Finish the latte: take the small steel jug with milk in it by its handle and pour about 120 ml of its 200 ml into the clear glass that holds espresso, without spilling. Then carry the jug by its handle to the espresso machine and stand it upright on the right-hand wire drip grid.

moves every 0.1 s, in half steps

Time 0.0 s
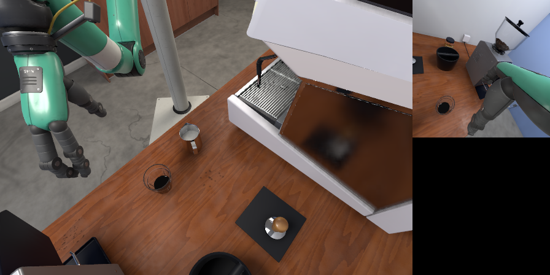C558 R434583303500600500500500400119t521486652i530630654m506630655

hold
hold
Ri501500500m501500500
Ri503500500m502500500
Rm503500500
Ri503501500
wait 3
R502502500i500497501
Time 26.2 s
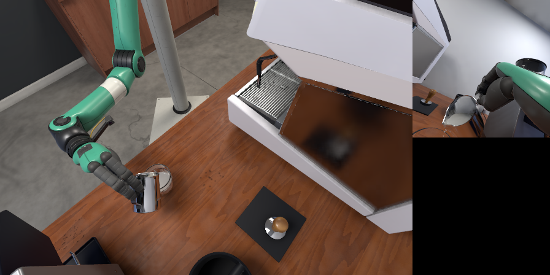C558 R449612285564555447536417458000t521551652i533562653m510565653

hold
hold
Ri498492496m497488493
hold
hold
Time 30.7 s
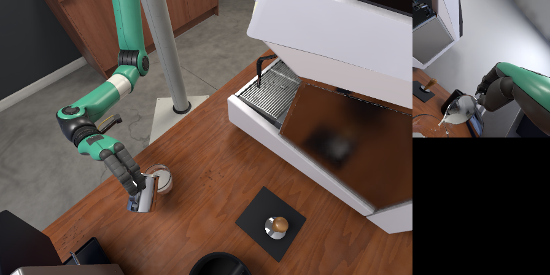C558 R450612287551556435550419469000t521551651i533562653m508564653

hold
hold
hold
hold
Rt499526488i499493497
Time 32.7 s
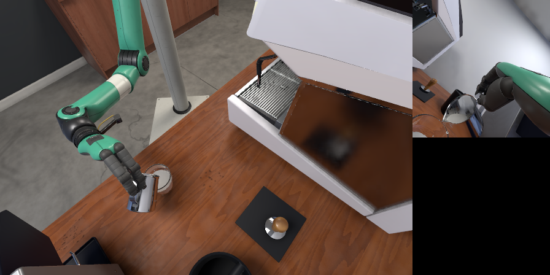C558 R450612287551556435550419469000t521551651i533562653m508564653

hold
hold
hold
hold
hold
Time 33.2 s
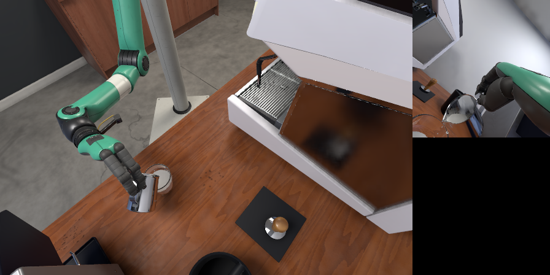C558 R450612287551556435550419469000t521551651i533562653m508564653

hold
hold
hold
hold
hold
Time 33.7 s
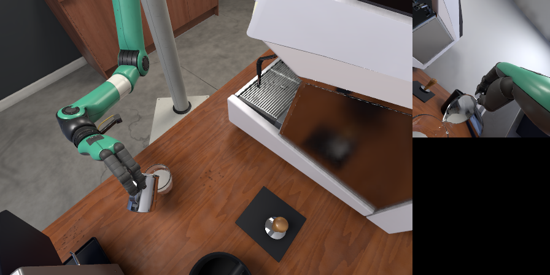C558 R450612287551556435550419469000t521551651i533562653m508564653

hold
hold
hold
hold
hold
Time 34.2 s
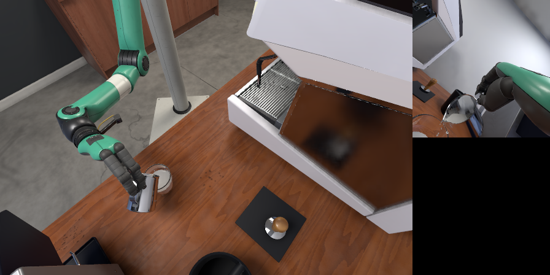C558 R450612287551556435550419469000t521551651i533562653m508564653

hold
hold
hold
hold
hold
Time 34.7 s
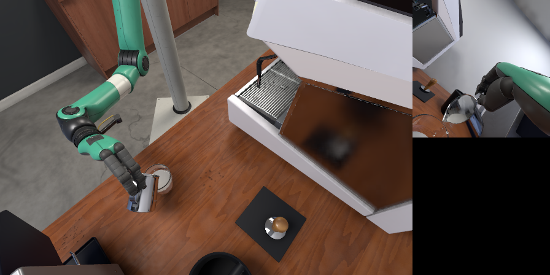C558 R450612287551556435550419469000t521551651i533562653m508564653

hold
hold
hold
hold
hold
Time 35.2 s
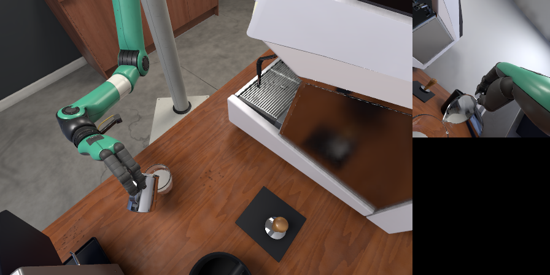C558 R450612287551556435550419469000t521551651i533562653m508564653

hold
hold
hold
Rm499486492
hold
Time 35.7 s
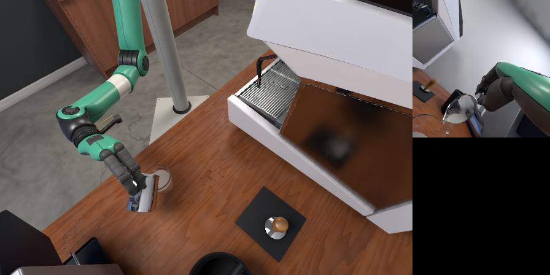C558 R450612287551556435550419469000t520551651i533562653m507564653

hold
Rt500526488i497493497m501485491
hold
hold
Rm499487492
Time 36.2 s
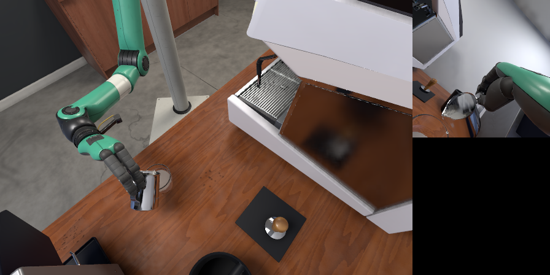C558 R450612287551556435550419469000t521551651i532563653m508564652

hold
hold
Ri499492497m503485491
Rm504484491
hold
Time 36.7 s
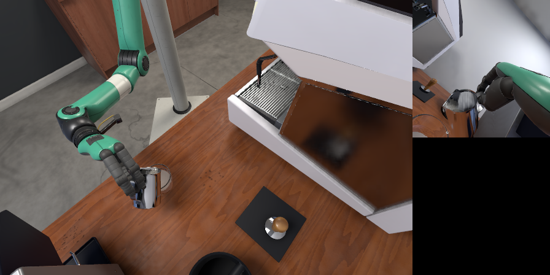C558 R450612287551556435550419469000t520553651i533563653m506563652

Rt499524489i498491496m501486492
hold
hold
hold
hold
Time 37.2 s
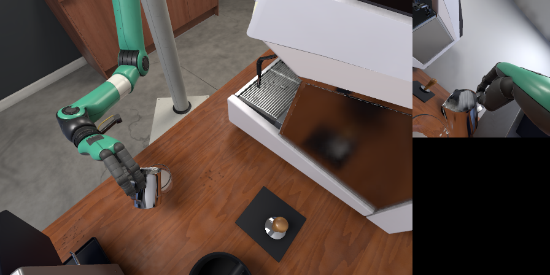C558 R450612287551556435550419469000t520553651i533562653m506563652

hold
hold
hold
hold
hold
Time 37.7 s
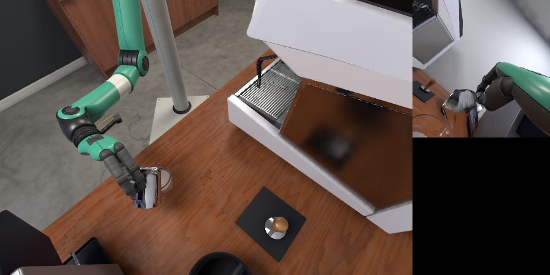C558 R450612287551556435550419469000t520553651i533562653m506563652

hold
hold
hold
hold
hold
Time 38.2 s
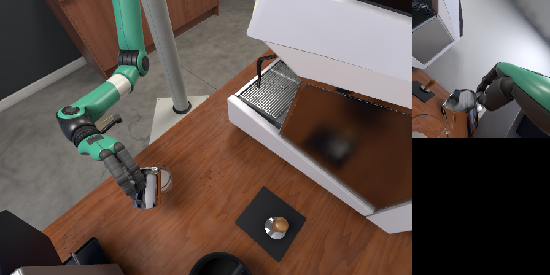C558 R450612287551556435550419469000t520553651i533562653m506563652

hold
hold
hold
Rt498524489i498490496m501485491
hold
